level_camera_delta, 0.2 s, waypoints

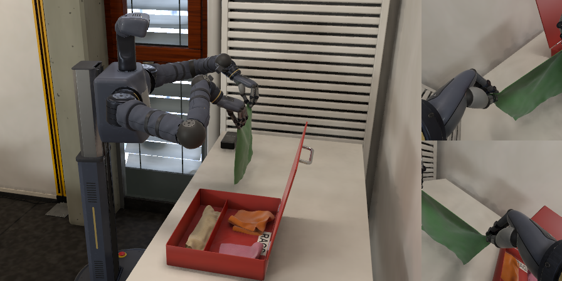R 112 659 1800, 23 96 14, 97 -21 -11, 0, tips 13 41 125, 20 51 126, 4 51 126, -13 47 122, -28 49 110. L 172 658 2031, 14 97 -19, -90 20 38, 0, tips 15 -41 125, 24 -51 126, 4 -48 126, -13 -47 122, -28 -49 109. Base. Camera 1747, 0 38 93, 100 0 0

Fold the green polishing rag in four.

R502508500t504524491i499487495m501494496r500500500l500500500 L500508500t502477490i496514494m501507497r500500500 B500500500
